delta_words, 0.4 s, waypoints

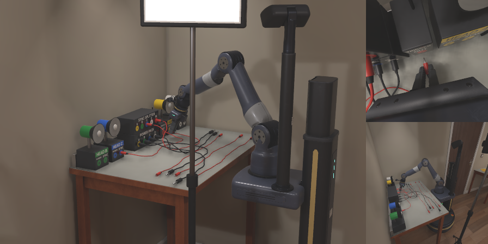R -56 721 2651, -33 93 17, 45 0 89, 10. Base. Camera 1563, 0 25 97, 100 0 0

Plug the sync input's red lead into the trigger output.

R left 7 down 4 away 4 tipaway 0 close 10
